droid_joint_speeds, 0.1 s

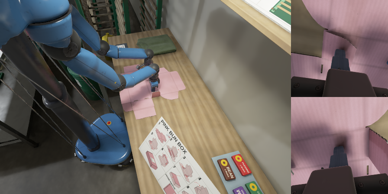R joints -22 20 56 0 -76 32, 506 -40 15, 0 0 -100, -17 -99 0, 0. L joints -15 20 60 0 -80 5, 529 94 33, 0 0 -100, -17 -99 0, 0. Torso joints 830. Base. Camera 148 -725 970, 23 54 -81, 91 -41 -1

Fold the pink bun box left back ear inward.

[-0.07, -0.48, 1.17, -0.01, -0.67, 0.07, 1.00, 0.08, -0.21, 0.89, -0.01, -0.65, -0.08, 1.00, 0.001, 0.000, 0.000, 0.00]
